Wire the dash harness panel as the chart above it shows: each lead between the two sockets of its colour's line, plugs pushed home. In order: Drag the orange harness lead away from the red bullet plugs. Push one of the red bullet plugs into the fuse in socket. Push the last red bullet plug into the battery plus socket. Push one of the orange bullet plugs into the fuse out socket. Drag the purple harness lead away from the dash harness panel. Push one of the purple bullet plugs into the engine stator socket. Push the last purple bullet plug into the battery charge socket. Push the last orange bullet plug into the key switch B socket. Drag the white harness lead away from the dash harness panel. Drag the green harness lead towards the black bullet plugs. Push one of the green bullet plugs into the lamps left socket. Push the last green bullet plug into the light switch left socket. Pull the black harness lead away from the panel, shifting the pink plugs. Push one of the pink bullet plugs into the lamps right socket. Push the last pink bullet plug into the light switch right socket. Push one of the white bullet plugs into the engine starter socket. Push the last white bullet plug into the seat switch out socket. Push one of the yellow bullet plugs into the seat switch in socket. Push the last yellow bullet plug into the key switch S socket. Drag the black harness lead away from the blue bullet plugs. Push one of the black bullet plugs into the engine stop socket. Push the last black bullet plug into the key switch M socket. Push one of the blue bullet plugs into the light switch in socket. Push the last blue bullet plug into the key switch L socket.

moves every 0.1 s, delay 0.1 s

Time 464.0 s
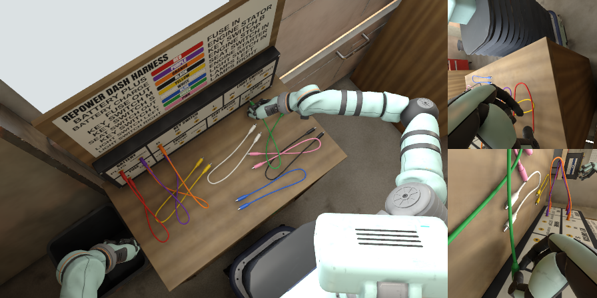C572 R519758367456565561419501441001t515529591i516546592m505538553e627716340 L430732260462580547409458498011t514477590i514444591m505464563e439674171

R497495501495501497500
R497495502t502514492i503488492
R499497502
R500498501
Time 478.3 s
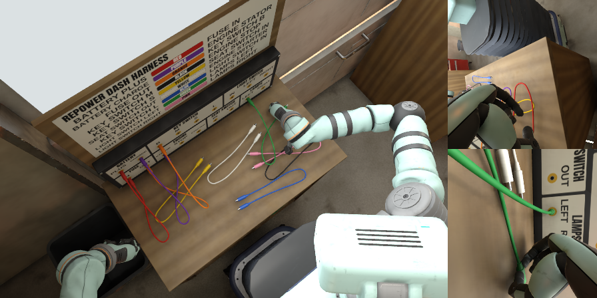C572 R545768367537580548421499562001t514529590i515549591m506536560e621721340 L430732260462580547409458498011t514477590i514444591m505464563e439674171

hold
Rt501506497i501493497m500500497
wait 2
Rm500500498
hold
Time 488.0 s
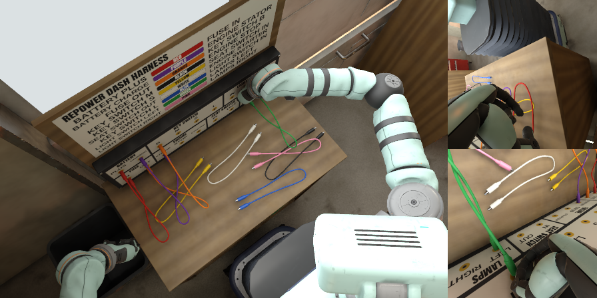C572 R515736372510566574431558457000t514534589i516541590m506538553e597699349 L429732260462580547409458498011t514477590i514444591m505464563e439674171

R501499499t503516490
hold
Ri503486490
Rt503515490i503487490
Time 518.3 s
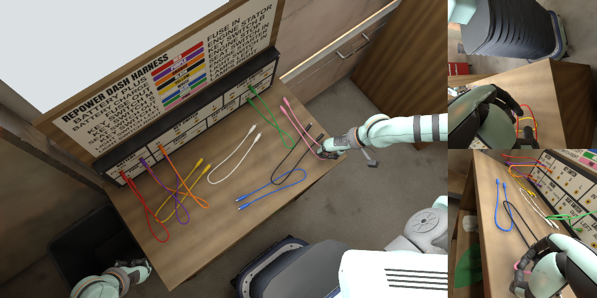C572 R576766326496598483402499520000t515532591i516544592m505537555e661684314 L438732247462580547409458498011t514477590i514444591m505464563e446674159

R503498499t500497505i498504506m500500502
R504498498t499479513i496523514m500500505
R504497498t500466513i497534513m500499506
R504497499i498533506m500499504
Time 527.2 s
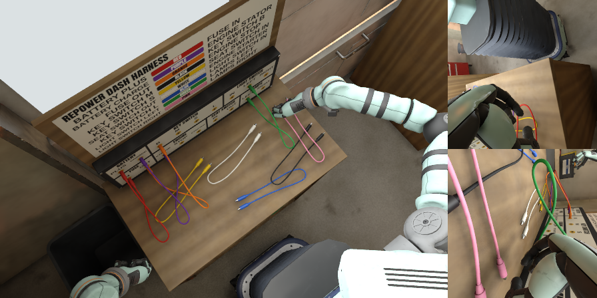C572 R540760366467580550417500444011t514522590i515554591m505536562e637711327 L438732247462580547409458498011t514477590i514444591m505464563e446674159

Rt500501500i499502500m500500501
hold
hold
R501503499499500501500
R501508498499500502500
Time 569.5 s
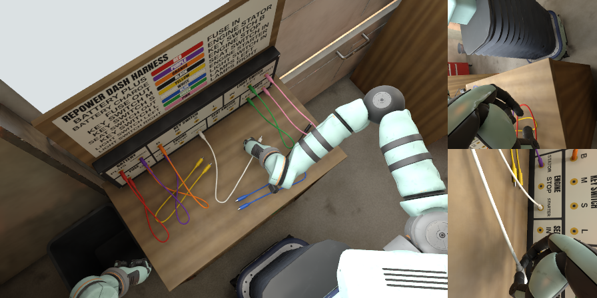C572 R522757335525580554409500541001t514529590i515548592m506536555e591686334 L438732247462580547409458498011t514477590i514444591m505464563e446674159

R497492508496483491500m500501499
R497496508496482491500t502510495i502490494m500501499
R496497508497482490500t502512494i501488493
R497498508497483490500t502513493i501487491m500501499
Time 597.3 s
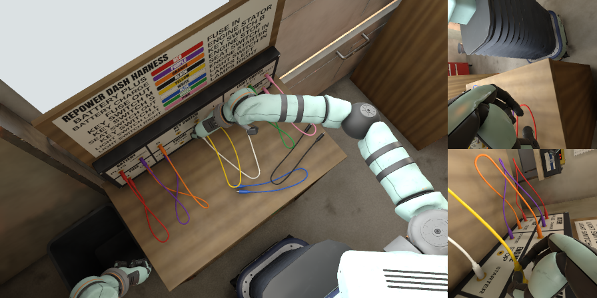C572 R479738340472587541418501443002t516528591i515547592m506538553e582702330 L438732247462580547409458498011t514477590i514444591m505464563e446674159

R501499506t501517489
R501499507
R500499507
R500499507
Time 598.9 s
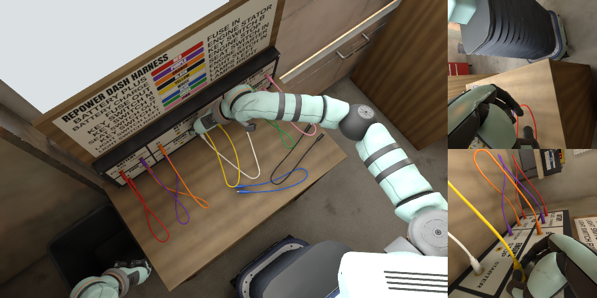C572 R478737342472587541418501443001t517529590i516548592m506538553e580702329 L438732247462580547409458498011t514477590i514444591m505464563e446674159

Rt500499500i500501500
R504498501t500498500
R505495498t501497500i500502500
R507491494t501496500
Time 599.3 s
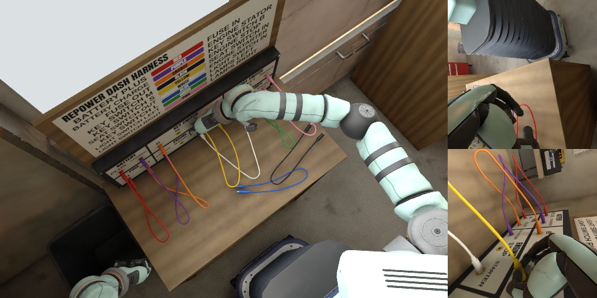C572 R478737342472587541418501443003t517528590i515550593m506538553e581702330 L438732247462580547409458498011t514477590i514444591m505464563e446674159

R512485488499502500500t499494500i499506499m500500501
R517482482499504499500t498496500m500499505
R523489481498509498500t497498501m500498506
R529498483496514498500i500501500m500499506
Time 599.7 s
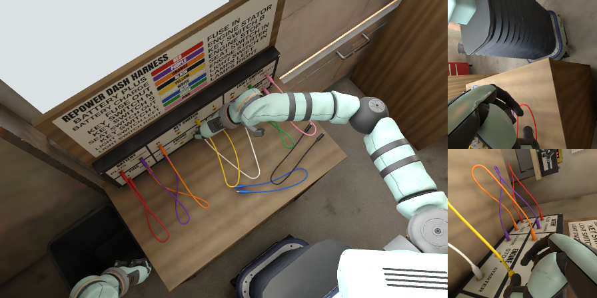C572 R484732337475587542415501447011t516523590i514555592m506537555e585699332 L438732247462580547409458498011t514477590i514444591m505464563e446674159

R531507486495517498500m500500505
R531513489494519498500
R531515489494521498500m500500503
R532516489494521498500
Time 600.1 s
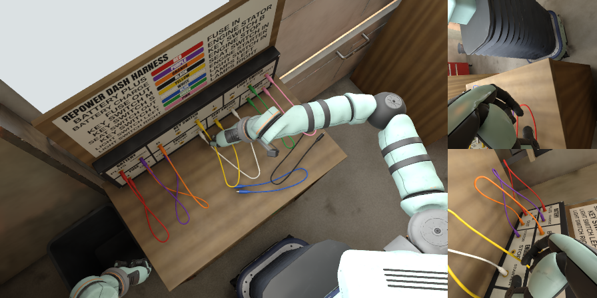C572 R497736331488591540404500472011t515523591i515556592m506536561e595697334 L438732247462580547409458498011t514477590i514444591m505464563e446674159

R533516489493522499500
R534516488493522499500
R535516487493523499500
R535516488493523500500
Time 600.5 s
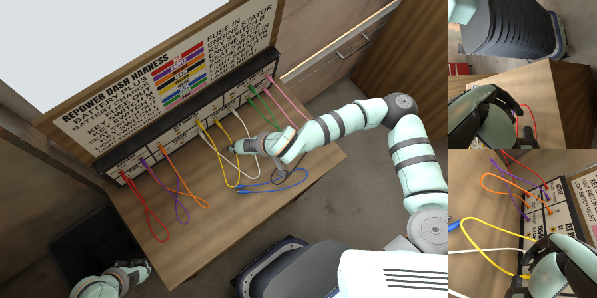C572 R510743326500594534400500501011t515523591i515556592m506536562e604699335 L438732247462580547409458498011t514477590i514444591m505464563e446674159

R535517488494523501500
R535518487494524501500
R535518488494523502500
R532519489494521502500
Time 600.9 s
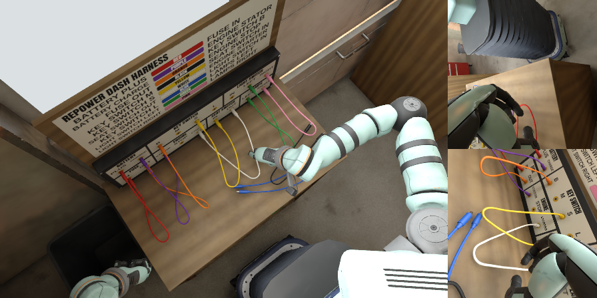C572 R527752320509597522408500540011t515523591i515556592m506536563e611703334 L438732247462580547409458498011t514477590i514444591m505464563e446674159

R524523491495516501500
R516526494497510501500
R508521497499505501500
R504514499500502500500e499507498
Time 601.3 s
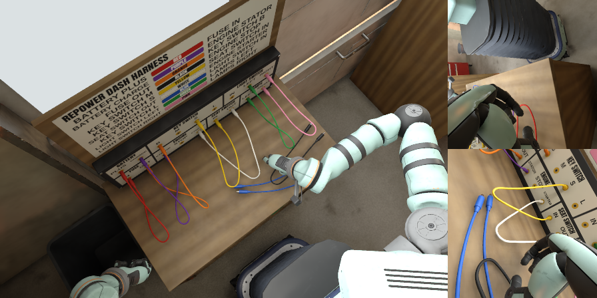C572 R536762316510599514418500558011t515523591i515556592m506536563e617710333 L438732247462580547409458498011t514477590i514444591m505464563e446674159

R502511499
R501510499
R501508499
R501505500
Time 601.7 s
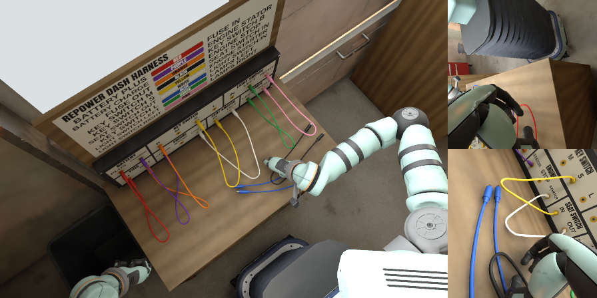C572 R537768316510598514419500559011t515523591i515556592m506536563e617713332 L438732247462580547409458498011t514477590i514444591m505464563e446674159

hold
hold
hold
Rt500505500i500496501
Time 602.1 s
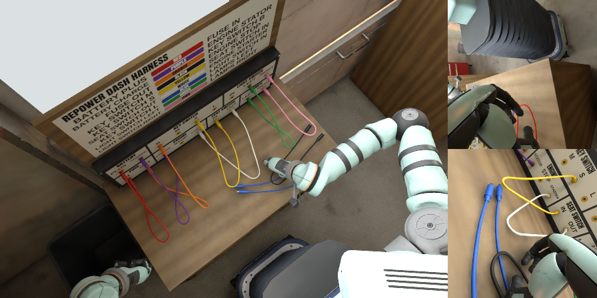C572 R537768316510599514419500559010t515523591i515555591m506536563e617714331 L438732247462580547409458498011t514477590i514444591m505464563e446674159

hold
Ri500496501
Ri501495501
hold
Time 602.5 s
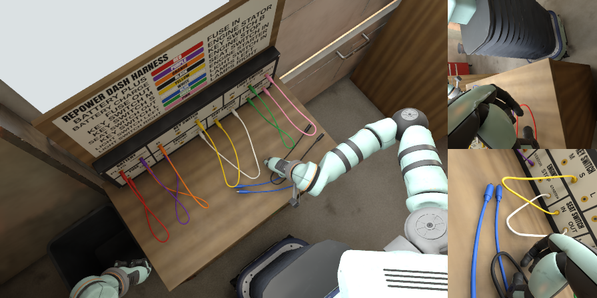C572 R537768316510599514419500559004t515527591i515552591m506536562e617714331 L438732247462580547409458498011t514477590i514444591m505464563e446674159

Rt500501500i501496501
Rt500502500i500496501
Rt500503500i500496501
Rt500504500i500496500
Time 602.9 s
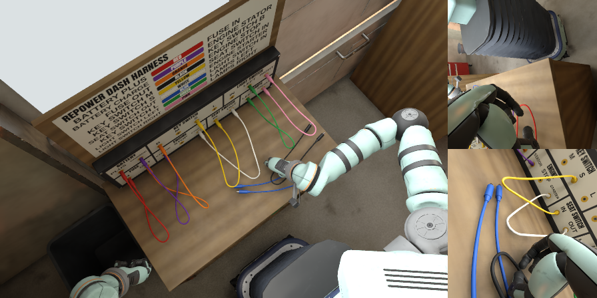C572 R537768316510599514419500559000t515529590i516546591m506536563e617714331 L438732247462580547409458498011t514477590i514444591m505464563e446674159

Rt500504500i500496500
Rt500504500i501496500
Rt500504500
Rt500500499i500500501
Rt500503498i500497498m500500499
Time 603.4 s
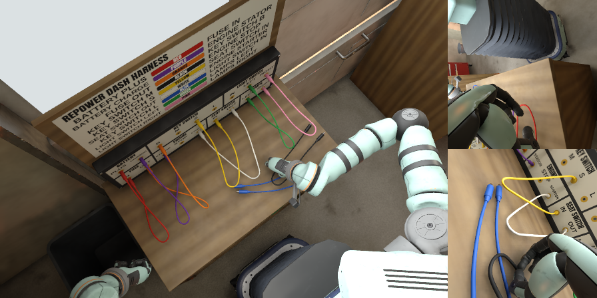C572 R537768316510599514419500559000t515532591i516544592m506536563e617714332 L438732247462580547409458498011t514477590i514444591m505464563e446674159

Rt500506497i500494497m500500498
Rt501508496i501493496m500500497
hold
Rm500500497
hold
Rm500500497
hold
R500500499500499500500m500500497
R499499498500498500500
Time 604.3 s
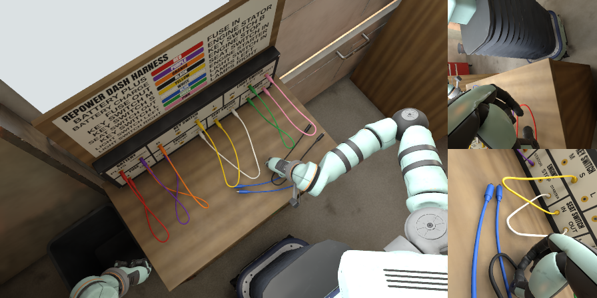C572 R537768316510599514419500559000t515532590i516544591m506536557e617714331 L438732247462580547409458498011t514477590i514444591m505464563e446674159

R498497496500496500500m500500497
R497495495500493500500
R497492494500491500500m500501498
R496491493500489500500t500506497i501495497
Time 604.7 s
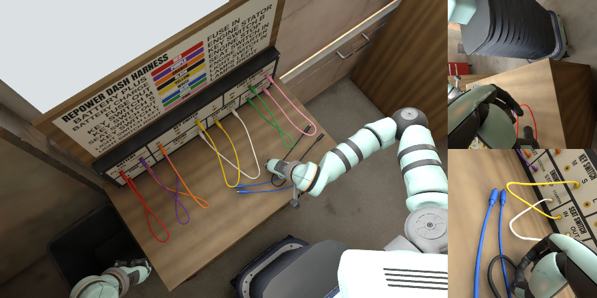C572 R536768315509599514415500553000t515532591i516544591m506536554e617713332 L438732247462580547409458498011t514477590i514444591m505464563e446674159

R496490491500486500500t500504498i501497498
R496488491500483500500m500500501
R495486492500482500500m500500502
R496486491500480500500
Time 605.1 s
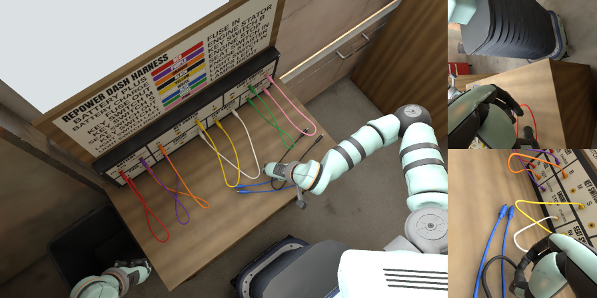C572 R533764312506598516406500534000t515532591i516544591m506537553e617710333 L438732247462580547409458498011t514477590i514444591m505464563e446674159

R497485491499479500500
R498483492499479500500i500496498
R499481494500480501500t500505498i500495498
R501481495500480501500t500506497m500500499
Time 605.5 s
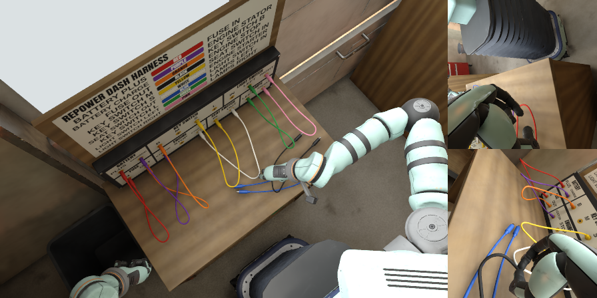C572 R531757308501598517400501504000t515532591i516544591m506537555e619703334 L438732247462580547409458498011t514477590i514444591m505464563e446674159

R503480497499481500500i501494497
R504478498499482499500t501508496m500500498
R505476499500483499500i502493496
R506474500500484500500
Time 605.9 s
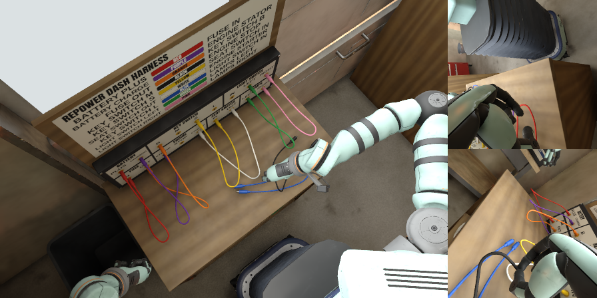C572 R531750307496598517402500478000t515531591i516543592m506537554e623694334 L438732247462580547409458498011t514477590i514444591m505464563e446674159

R508471501499485500500
R509468502499486500500
R509467503500488500500
R510465503500490500500
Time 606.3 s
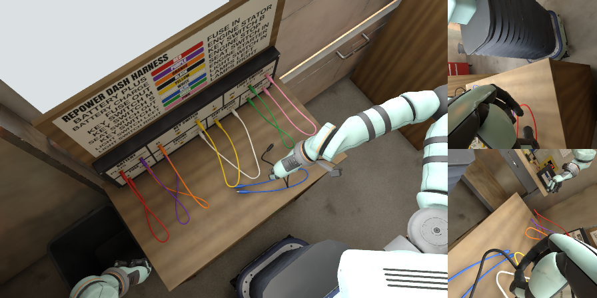C572 R534736307492598515412500453000t515532591i516543592m506537553e627684333 L438732247462580547409458498011t514477590i514444591m505464563e446674159

R510463503500491499500
R509462504500493499500e507481495
R507463503499494500500e505483495 Le499500502
R507464502499496500500
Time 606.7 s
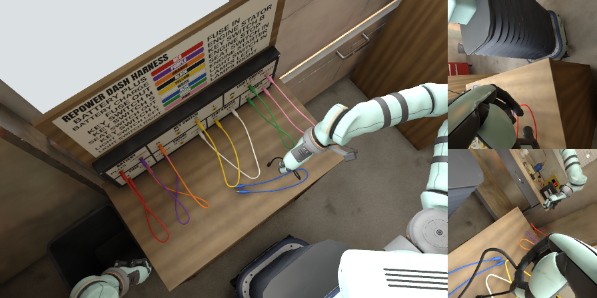C572 R538721309490598515419500441000t514532591i516543592m506537553e632676331 L438732247462580547409458498011t514477590i514444591m505464563e446674159

R506468502500497500500
R504471502
R503476501500499499500
R502480500t501506497i501495497
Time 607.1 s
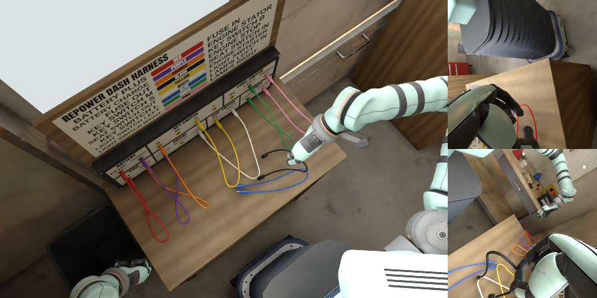C572 R540707310489598514422500437000t514532591i516543592m506537553e633670329 L438732247462580547409458498011t514477590i514444591m505464563e446674159

R501485500t501504498i501497498
R501489499m500500501
R501492499m500500502
hold
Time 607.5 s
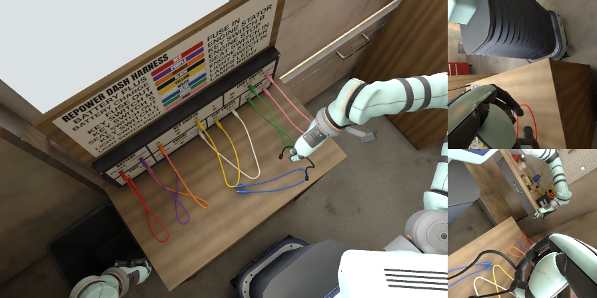C572 R540701310490599514422500437000t514532591i516543592m506537553e633668328 L438732247462580547409458498011t514477590i514444591m505464563e446674159

hold
hold
Rm500500501
hold
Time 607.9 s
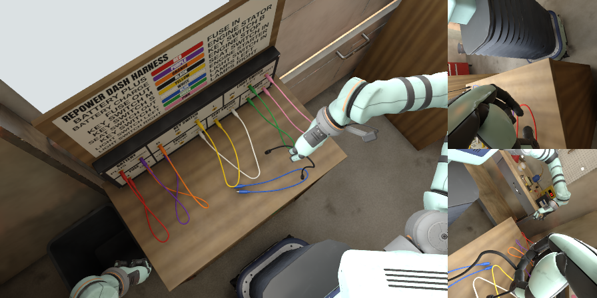C572 R540699310490599514422500437000t515532591i517544592m506537555e633668328 L438732247462580547409458498011t514477590i514444591m505464563e446674159

R501499499
hold
hold
hold
